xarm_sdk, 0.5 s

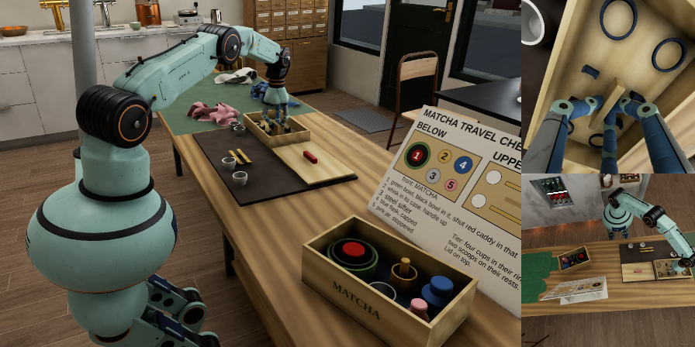R 541 392 45, -2 0 -100, 100 -2 -2, 5, tips 0 -16 145, 5 6 142, -5 6 142. Base. Camera -55 -878 583, 34 82 -47, 92 -39 -2
arm.set_servo_cartesian([541.0, 392.5, 45.3, -178.7, 0.1, 88.8])
arm.set_gripper_position(31)
arm.move_thumb(0.0, -15.7, 145.0)
arm.move_index(4.9, 6.3, 141.9)
arm.move_middle(-5.4, 6.2, 142.2)
base.move(0.0, 0.0, 0.0)

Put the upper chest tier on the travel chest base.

arm.set_servo_cartesian([541.2, 392.6, 80.2, -178.7, 0.1, 88.8])
arm.set_gripper_position(144)
arm.move_thumb(0.0, 12.8, 126.4)
arm.move_index(-20.7, -12.0, 117.7)
arm.move_middle(20.6, -11.7, 117.0)
